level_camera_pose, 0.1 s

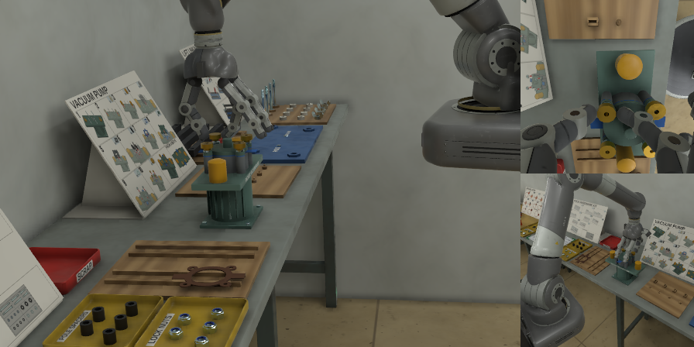R -116 353 1607, 0 100 0, 96 0 -27, 27, tips 0 -26 177, 30 108 169, 0 23 179, -30 109 169. Base. Camera 541, -2 27 96, 100 6 0
R471588652500600500596500473027t500500500i500500500m500500500r500500500 B500500500

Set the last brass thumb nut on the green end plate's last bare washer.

R471588652500600500598500481028t500499500i500506497m500501500r500506496
